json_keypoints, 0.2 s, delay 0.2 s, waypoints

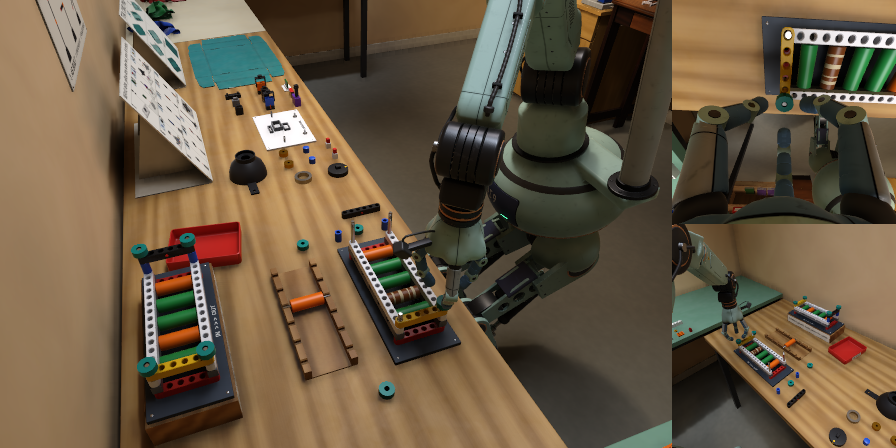R 357 364 108, 0 0 -100, -39 -92 0, 42, tips 0 -29 146, 25 14 146, -25 15 147. Base. Camera 647 838 683, -17 -75 -64, -97 25 -3
{"arm": {"points": [357.1, 364.2, 228.0, 369.0, 392.8, 108.0, 344.8, 335.6, 108.0], "thumb": [0.0, -29.1, 146.5], "index": [25.2, 14.3, 146.5], "middle": [-25.2, 14.6, 146.7]}, "base": [0.0, 0.0, 0.000]}

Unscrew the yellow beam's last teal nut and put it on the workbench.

{"arm": {"points": [356.1, 364.1, 226.0, 368.3, 392.5, 105.9, 343.6, 335.4, 106.1], "thumb": [0.0, -29.2, 146.5], "index": [24.8, 14.1, 146.2], "middle": [-24.4, 14.3, 146.6]}, "base": [0.2, -0.4, 0.000]}
